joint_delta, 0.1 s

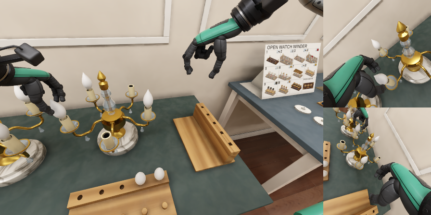R joints 124 72 -88 108 112 -74 -10, 472 -227 357, 1 0 -100, 64 77 0, 49, tips 14 15 124, 24 79 125, 6 79 125, -10 40 66, -21 39 60. L joints 106 66 -83 119 72 -74 50, 516 202 267, 1 -3 -100, -100 10 -1, 43, tips 17 -18 124, 24 -76 125, 6 -76 125, -10 -41 60, -21 -39 54. Torso joints 219. Base. Head -14 32. Camera 154 -22 518, 73 -21 -65, -24 -97 4

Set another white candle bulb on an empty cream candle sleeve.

R462496475552551546385501t500500500i500500500m500500500r500500500l500500500 L539490537462557451453501t500501500i500500500m500500500r500502503l501500502 B500500500
